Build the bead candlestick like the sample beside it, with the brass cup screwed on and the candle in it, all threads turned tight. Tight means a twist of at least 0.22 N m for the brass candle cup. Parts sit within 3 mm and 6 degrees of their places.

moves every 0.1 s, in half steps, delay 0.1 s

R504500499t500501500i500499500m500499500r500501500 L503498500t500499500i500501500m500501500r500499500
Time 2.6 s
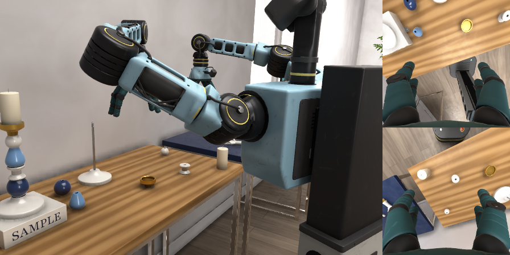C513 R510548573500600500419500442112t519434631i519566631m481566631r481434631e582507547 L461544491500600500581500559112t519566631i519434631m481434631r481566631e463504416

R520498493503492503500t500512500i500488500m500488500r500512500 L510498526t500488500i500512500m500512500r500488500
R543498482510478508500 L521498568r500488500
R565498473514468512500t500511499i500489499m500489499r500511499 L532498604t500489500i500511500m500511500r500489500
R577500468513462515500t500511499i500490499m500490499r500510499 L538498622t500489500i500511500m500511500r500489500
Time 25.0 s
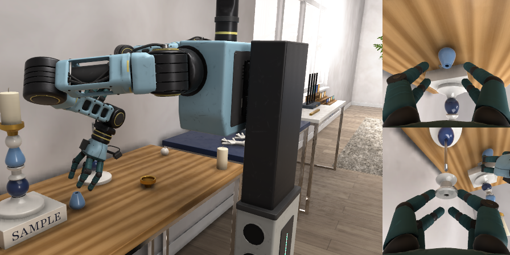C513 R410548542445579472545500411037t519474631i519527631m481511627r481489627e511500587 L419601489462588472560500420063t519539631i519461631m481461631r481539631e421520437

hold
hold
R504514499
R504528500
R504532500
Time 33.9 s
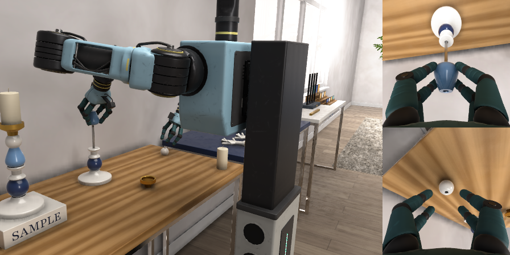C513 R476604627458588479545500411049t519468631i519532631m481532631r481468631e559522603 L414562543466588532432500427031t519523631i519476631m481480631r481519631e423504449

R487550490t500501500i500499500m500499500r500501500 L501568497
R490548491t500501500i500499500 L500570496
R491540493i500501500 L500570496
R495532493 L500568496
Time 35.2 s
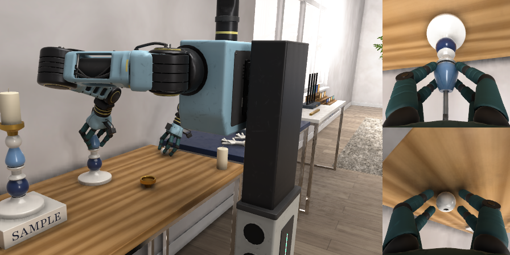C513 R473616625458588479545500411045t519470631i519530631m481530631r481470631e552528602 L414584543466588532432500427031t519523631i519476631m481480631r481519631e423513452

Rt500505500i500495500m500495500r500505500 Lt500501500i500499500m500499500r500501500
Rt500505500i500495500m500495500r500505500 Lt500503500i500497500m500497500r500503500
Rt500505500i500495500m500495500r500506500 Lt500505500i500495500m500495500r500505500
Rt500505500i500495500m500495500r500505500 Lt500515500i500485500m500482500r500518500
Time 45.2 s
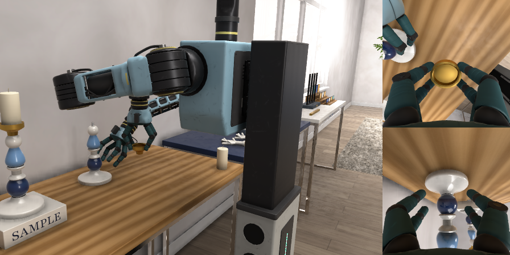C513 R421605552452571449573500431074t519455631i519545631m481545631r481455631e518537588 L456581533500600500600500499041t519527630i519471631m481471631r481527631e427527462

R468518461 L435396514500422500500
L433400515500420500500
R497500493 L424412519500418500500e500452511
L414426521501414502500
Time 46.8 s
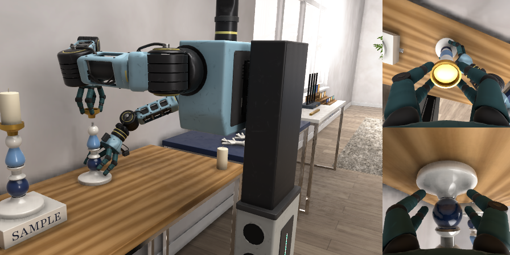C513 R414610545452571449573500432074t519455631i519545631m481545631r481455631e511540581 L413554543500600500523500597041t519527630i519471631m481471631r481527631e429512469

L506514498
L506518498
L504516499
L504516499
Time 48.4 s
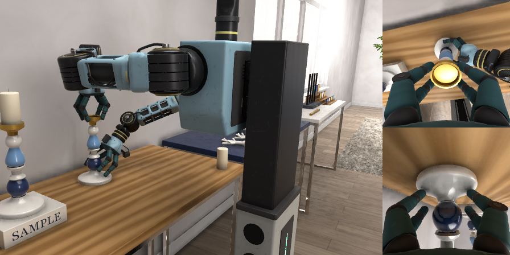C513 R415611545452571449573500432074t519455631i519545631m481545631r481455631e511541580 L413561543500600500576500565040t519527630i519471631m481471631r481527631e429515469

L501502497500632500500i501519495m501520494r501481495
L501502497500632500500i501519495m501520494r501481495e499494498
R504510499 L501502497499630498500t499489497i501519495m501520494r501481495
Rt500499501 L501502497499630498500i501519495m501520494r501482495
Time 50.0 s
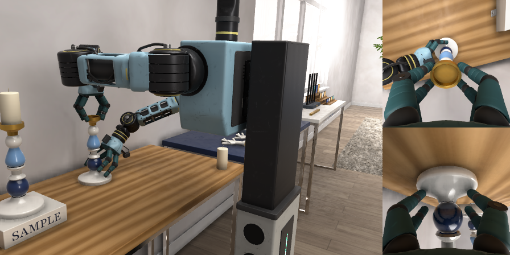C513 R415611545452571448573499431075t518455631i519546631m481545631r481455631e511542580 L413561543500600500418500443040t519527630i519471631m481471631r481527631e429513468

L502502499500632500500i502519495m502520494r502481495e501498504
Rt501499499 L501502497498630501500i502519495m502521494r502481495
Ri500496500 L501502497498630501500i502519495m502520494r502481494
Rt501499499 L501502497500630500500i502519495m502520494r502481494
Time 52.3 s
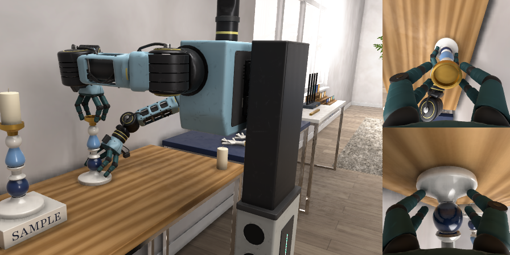C513 R415611545452571448573499431075t518454631i519546631m481545631r481455631e511542580 L413561543500600500406500533049t519532630i519467630m481467631r481533631e429513468

Ri500494501 L502500499500370500500e501500502
L502500499500372500500
L499500498500372500500
Rt500501500i500495500m500498500r500502500 L499500498500370500500r500501500
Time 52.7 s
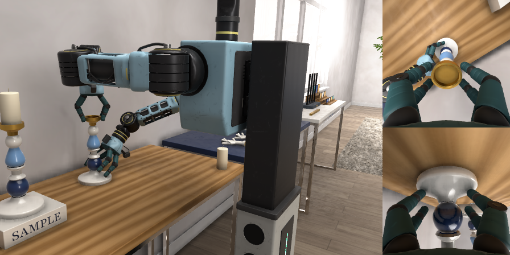C513 R415611545452571448573499431075t519455632i519546631m481545631r481455631e511542580 L413561543500600500411500455050t519533631i519467630m481467631r481533631e429513468

Rt500505500i500490500m500490501r500509500 L500500500500370500500e501500504
Rt500510499i500483499m500483499r500516499 L502500499500370500500
Rt500512499i500481499m500483499r500517499 L500498500500372500500
Rt500509500i500485500m500494500r500506500 L499500498502372499500
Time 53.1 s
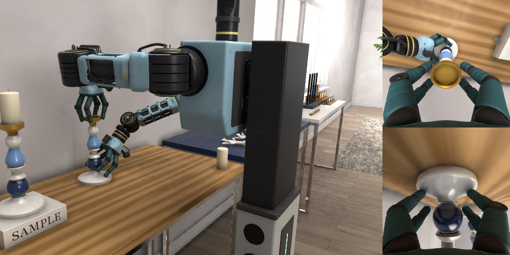C513 R415611545452571448572499431075t519455631i519546631m481537631r481463631e511542580 L413561543500600500471500404050t519533631i519467630m481467631r481533631e429513468

Rt500510500m500496500r500502500 L499500498502370499500e499498503
Rt500509500i500487500m500499500r500498500 L501500497500370500500
Rt500508500i500488500m500501500r500497500 L500498500500370500500
Rt500507500i500490500r500496500 L502500499500372500500
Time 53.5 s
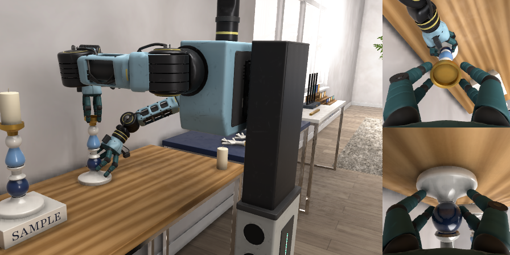C513 R415611545452571449573499431073t518456631i519545631m481532631r481470631e511542580 L413561543500600500549500413050t519533631i519467630m481467631r481534631e429513468

Rt501506500i500491500m500502500r500496500 L500500500500372500500
Rm500502500r500496500 L500500500500372500500e503504501
Rt501505500i500491500m500502500 L500498500500370500500
Rt500500501i500497500m500509500r500492500 L502500499500370500500
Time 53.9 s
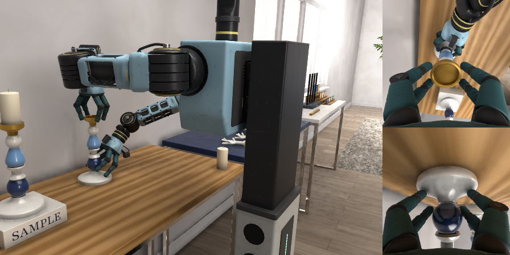C513 R415611545452571449572500431074t518457631i519546631m481534631r481466631e511542580 L413561543500600499597500475050t519533631i519467630m481467631r481534631e429514469

Rr500492500 L501500497500370500500e500502500
Rm500507500 L501500497501370502500
L499500498501370502500
Rt501500500m500502500 L500500500500372500500
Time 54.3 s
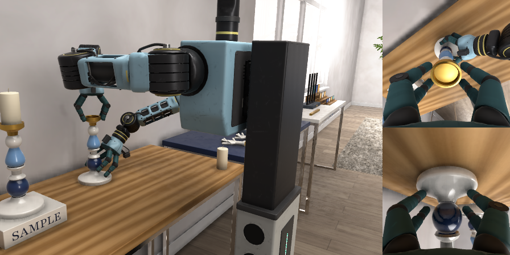C513 R415611545451571449572500431074t518456631i519546630m481541631r481458631e511542580 L413561543500600500585500553050t519533631i519467630m481467631r481534631e429515469

Ri500498501 L500500500500378500500e502500506
L500500500500416500500
Rr500499500 L500500500500458500500
hold
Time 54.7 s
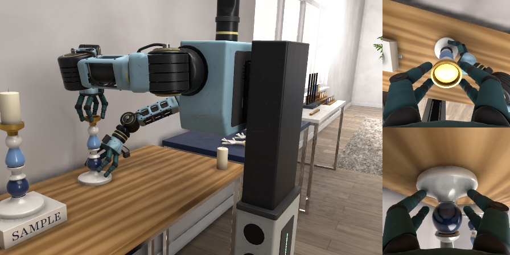C513 R415611545451571449572500431074t518456631i519546631m481543631r481457631e511541580 L413561543500600500529500596050t519533631i519467630m481467631r481534631e429515469

hold
hold
L501500497500502500500t500495500i500504500m500505500r500495500
L501500497500504500500
L501500497500504500500t500495500i500505500
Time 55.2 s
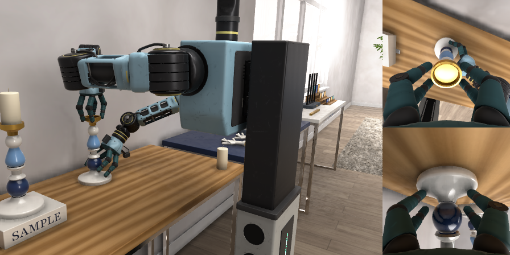C513 R415611545452571449573500431074t518456631i519546631m481543631r481457631e511542580 L413561543500600500524500597050t519533631i519467630m481467631r481533631e429515469

L499500498500512500500t500501499i500504500m500500501r500500501
L499500498500548500500t500496499m500505499r500495499
L499500498500590500500t500491498i500512498m500513497r500487497
L502500499500618500500t500485497i500518496m500520495r500479495
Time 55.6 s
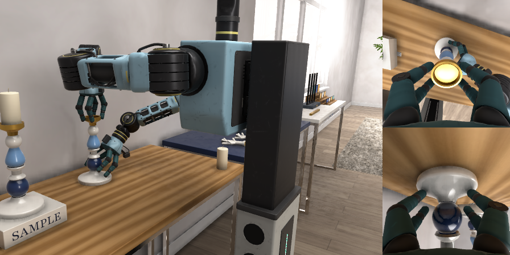C513 R415611545452571449573500431074t518456631i519546631m481543631r481457631e511542580 L413561543500600500534500594045t519531631i519470631m481470631r481531631e429515469

L502500499500626500500i500519495r500479495e500490500
L502498499500628500500t499487497m500519495r500481495
L499498498500630500500i500519495
L500498500502630499500
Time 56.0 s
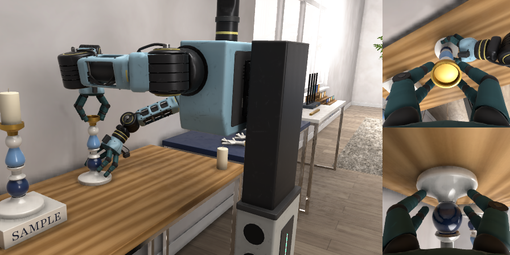C513 R415611545452571449573500431074t518456631i519546631m481543631r481457631e511542580 L413561543500600500589500545041t519529631i519471631m481472631r481528631e429514469

L502498499502630499500
L502498499500630500500
L502500499500630500500e501494502
L502500499500630500500
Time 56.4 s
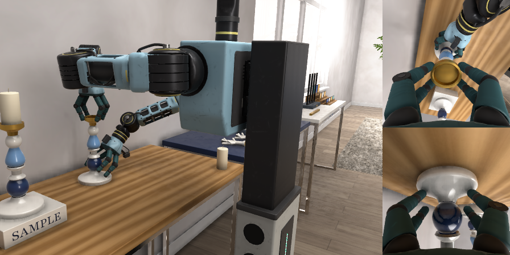C513 R415611545452571449573500431074t518456631i519546631m481543631r481457631e511542580 L413561543500600500597500476041t519529631i519471631m481472631r481528631e429514468

L501498497500630500500
L502498499500630500500
L502500499498630501500
L502500499498630501500e502494506
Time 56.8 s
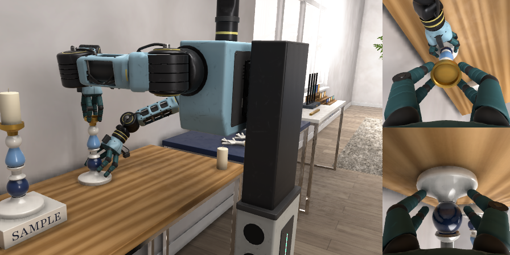C513 R415611545452571449573500431074t518456631i519546631m481543631r481457631e511541580 L413561543500600501541501409041t519529631i519471631m481472631r481528631e429514468

L501500497498630501500
L501498497499630498500
L501498497499630498500
L501500497500630500500e500496504
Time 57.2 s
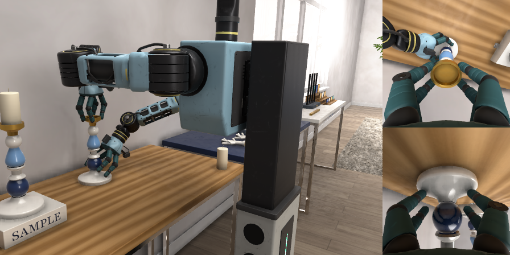C513 R415611545452571449573500431074t518456631i519546631m481543631r481457631e511542580 L413561543500600500462500408041t519529631i519471631m481472631r481528631e429513468

L503500497500630500500
L501498497500630500500
L501498497498630501500
L501500497501630502500
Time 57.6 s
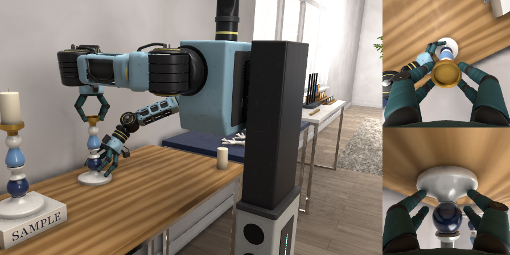C513 R415611545452571449573500431074t518456631i519546631m481543631r481457631e511541580 L413561543500600500407501464041t519529631i519471631m481472631r481528631e429513468

L501500497501630502500e499496503
L501500497500630500500
L501500497500630500500
L501498497500630500500
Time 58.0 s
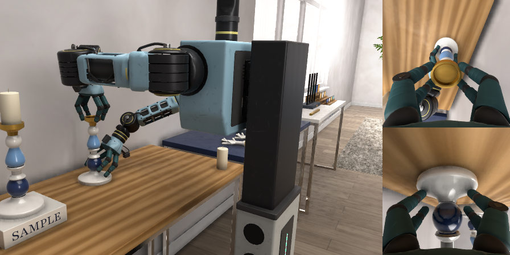C513 R415611545452571449573500431074t518456631i519546631m481543631r481457631e511541580 L413561543500600500410500543041t519529631i519471631m481472631r481528631e429513468

L501498497501622502500e499496503
L501498497501586502500
hold
hold
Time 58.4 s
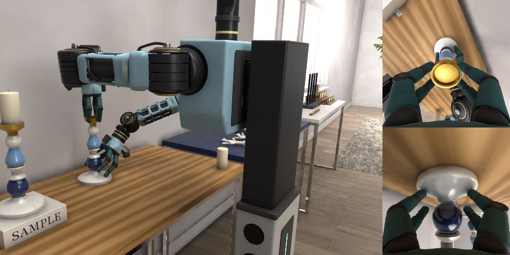C513 R415611545452571449573500431074t518456631i519546631m481543631r481457631e511541580 L413561543500600500461500592041t519529631i519471631m481472631r481528631e429512468

L501498497500502500500
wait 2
L501498497500498500500t500491498i500515496m500515496r500486496
L501498497500496500500t500497499i500505499m500505499r500495499
L499498498500494500500t500501500i500499500m500499500r500501500
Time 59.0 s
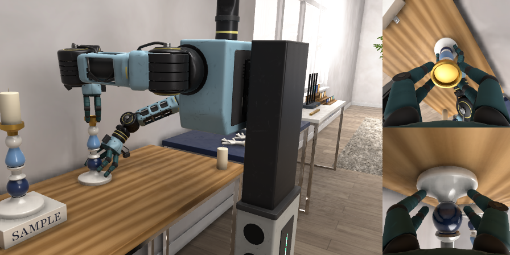C513 R415611545452571448573500431074t518456631i519546631m481543631r481457631e511541580 L413561543500600500467500594042t519529631i519471631m481472631r481528631e429512468

L499498498500488500500t500503500i500497500m500497500r500503500
L499500498500452500500i500496500m500497500
L499500498500412500500r500502500
L499500498500382500500e500500500
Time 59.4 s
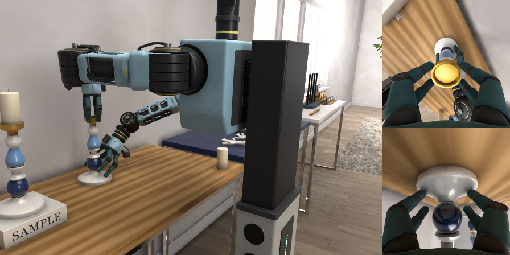C513 R415611545452571448573500431074t518456631i519546631m481543631r481457631e511541580 L413561543500600500456500590047t519532631i519469631m481469631r481532631e429512468

L500500500500374500500m500499500
L502500499500372500500
L502500499500370500500
Re499506496 L501502497500370500500m500499500r500501500e501500502
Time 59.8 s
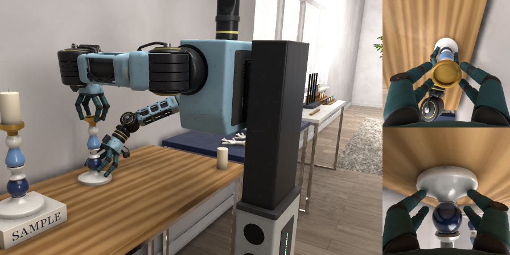C513 R415611545452571449573500431074t518456631i519546631m481543631r481457631e511541580 L413561543500600500407500536049t519532631i519467631m481468631r481532631e429513468

L499500498500370500500
L500500500500372500500t499501500m500499500
L500500500500372500500
L500500500500372500500e501500504
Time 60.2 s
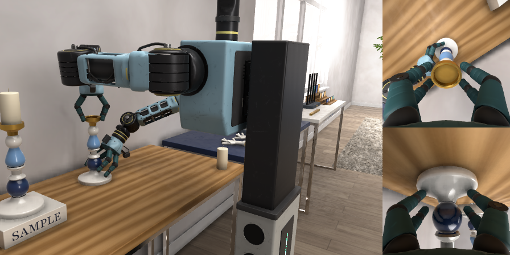C513 R415611545452571449573500431074t518456631i519546631m481543631r481457631e511541580 L413561543500600500410500457050t519533631i519467631m481467631r481533631e429513468

L500500500500370500500
L502500499500370500500
L501500497500370500500
L501500497502372499500e498500501
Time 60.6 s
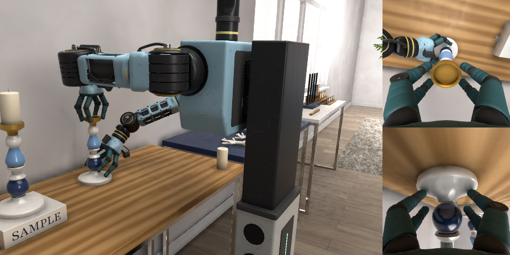C513 R415611545452571449573500431074t518456631i519546631m481543631r481457631e511541580 L413561543500600500468500405050t518533631i519467631m481467631r481533631e429513468

L499500498502372499500
L500500500500372500500
L500500500500370500500
L500500500500370500500e502502506
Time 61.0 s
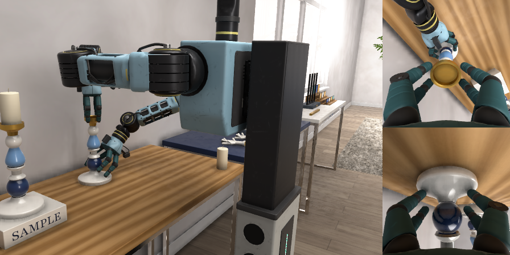C513 R415611545452571449573500431074t518456631i519546631m481543631r481457631e511541580 L413561543500600500546500411050t518533631i519467631m481467631r481533631e429514468

L499500498500370500500
L501500497500372500500
L502500499500372500500
L502500499500372500500e501500502
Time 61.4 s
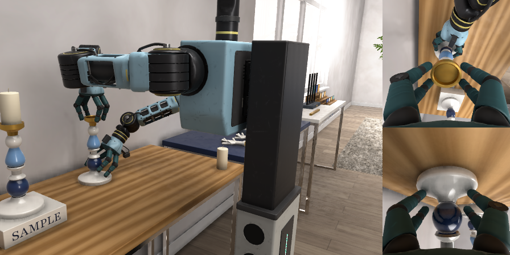C513 R415611545452571449573500431074t518456631i519546631m481543631r481457631e511541580 L413561543500600499596500472050t518533631i519467631m481467631r481533631e429514469

L500500500500370500500
L499500498501370502500
L500498500501370502500
L502500499500372500500e501502504
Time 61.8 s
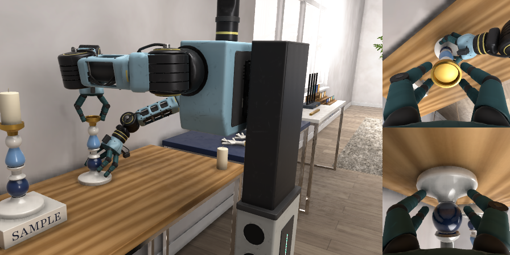C513 R415611545452571449573500431074t518456631i519546631m481543631r481457631e511541580 L413561543500600500587500550050t518533631i519467631m481467631r481533631e429515469

L502500499500378500500
L500500500500416500500
L499500498500458500500
hold
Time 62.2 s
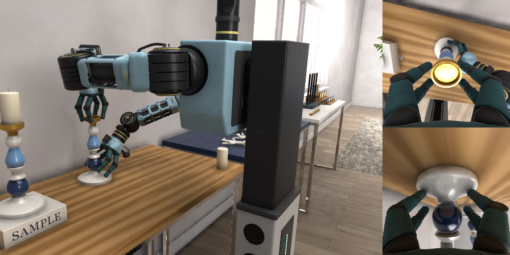C513 R415611545452571449573500431074t518456631i519546631m481543631r481457631e511541580 L413561543500600500532500595050t518533631i519467631m481467631r481533631e429515469

hold
hold
L502500499500502500500t500495500i500505500m500505500r500495500
L500500500500504500500
L500500500500504500500m500505500r500495500
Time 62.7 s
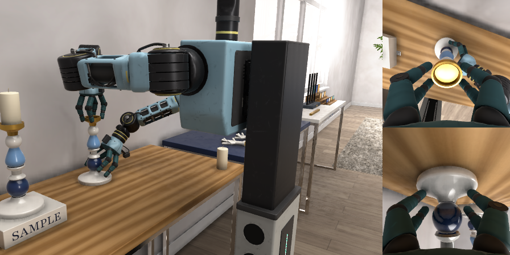C513 R415611545452571449573500431074t518456631i519546631m481543631r481457631e511541580 L413561543500600500527500596050t518533631i519467631m481467631r481533631e429515468

L500500500500512500500t500501500i500499500m500505500r500500501
L501500497500548500500t500497500i500505499m500505499r500495499
L501500497500588500500t500492498i500513497m500512497r500487497
L500500500500616500500t500486497i500521495m500519495r500479494e501492502
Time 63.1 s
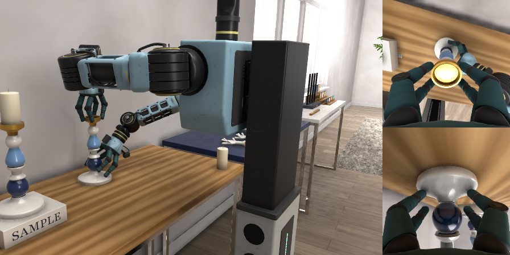C513 R415611545452571449573500431074t518456631i519546631m481543631r481457631e511541580 L413561543500600500537500593045t518531631i519470631m481471631r481530631e429515469

L500500500500626500500m500519495
L500500500500630500500
L502500499500630500500
L502500499500630500500
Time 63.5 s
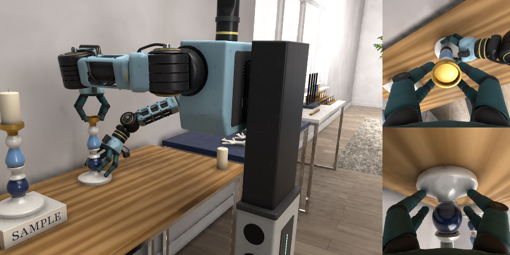C513 R415611545452571449573500431074t518456631i519546631m481543631r481457631e511541580 L413561543500600500591500542041t519529630i519472631m481473631r481528631e429515469

L502500499500628500500e500496500
L502500499499630498500
L502500499499630498500
L502500499500630500500
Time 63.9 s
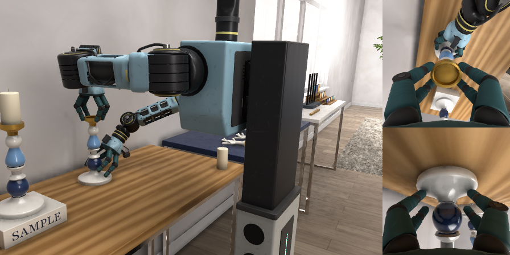C513 R415611545452571449573500431074t518456631i519546631m481543631r481457631e511541580 L413561543500600500593500464041t519528630i519471631m481472631r481528631e429514468

L502500499500628500500e500492500
L502500499500628500500
L502500499500630500500
L502500499499630498500
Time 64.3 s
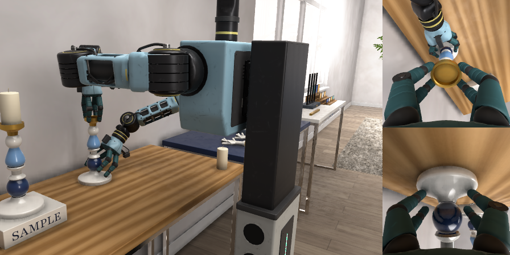C513 R415611545452571449573500431074t518456631i519546631m481543631r481457631e511541580 L413561543500600500539500408041t519528630i519471631m481472631r481528631e429513468

L502500499500630500500
L502500499498628501500
L503500497498628501500e501494502
L503500497498628501500
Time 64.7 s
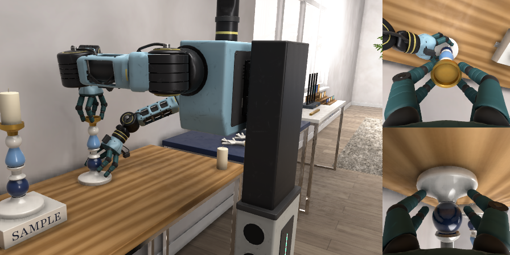C513 R415611545452571449573500431074t518456631i519546631m481543631r481457631e511541580 L413561543500600501469501405041t519529630i519471631m481472631r481528631e429514468

L501500497500630500500
L501500497500630500500
L501500497500630500500
L501500497498628501500e501496504
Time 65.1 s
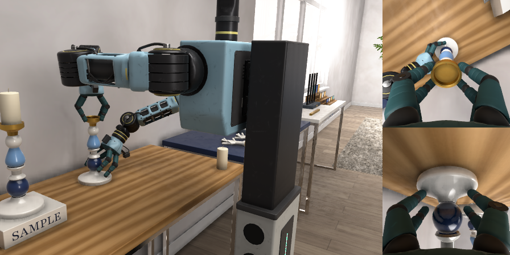C513 R415611545452571449573500431074t518456631i519546631m481543631r481457631e511541580 L413561543500600500406500465041t519529630i519471631m481472631r481528631e429513468

L501500497500628500500
L501500497500630500500
L501500497500630500500
L501500497501630502500e498496501
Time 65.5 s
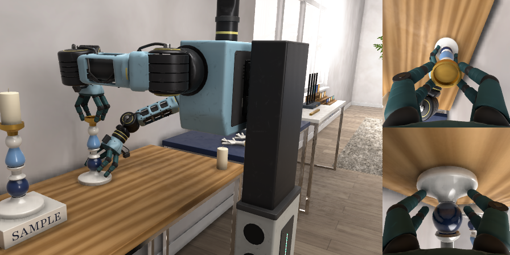C513 R415611545452571448573500431074t518456631i519546631m481543631r481457631e511541580 L413561543501600500410500544041t519529630i519471631m481472631r481528631e429513468

L501500497501622502500
L501500497500584500500
L499500498500542500500
hold
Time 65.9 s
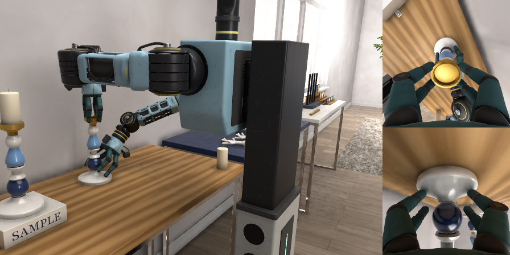C513 R415611545452571448573500431074t518456631i519546631m481543631r481457631e511541580 L413562543500600500462500592041t519529630i519471631m481472631r481528631e429512468

hold
hold
L499500498500498500500t500491498i501515496m501514496r501486496
L499500498500496500500t500497499i500505499m500505499r500495499
Lt500501500i500499500m500499500r500501500
